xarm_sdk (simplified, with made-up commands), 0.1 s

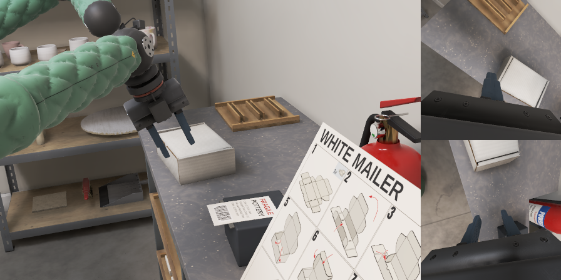R 705 -272 945, 34 8 -94, 93 7 35, 45. L 689 102 973, 46 12 -88, 45 -89 11, 0. Base. Camera 601 -1273 1331, 16 92 -36, 98 -19 -7
right.set_servo_cartesian([705.3, -271.7, 945.0, 159.6, -3.1, 95.5])
right.set_gripper_position(346)
left.set_servo_cartesian([689.1, 102.2, 973.1, 172.6, -27.7, 30.1])
left.set_gripper_position(0)
base.move(0.0, 0.0, 0.0)

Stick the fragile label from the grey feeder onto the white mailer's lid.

right.set_servo_cartesian([698.9, -325.0, 947.9, 154.5, -4.1, 94.8])
left.set_servo_cartesian([699.9, 98.1, 967.4, 171.1, -21.1, 37.7])
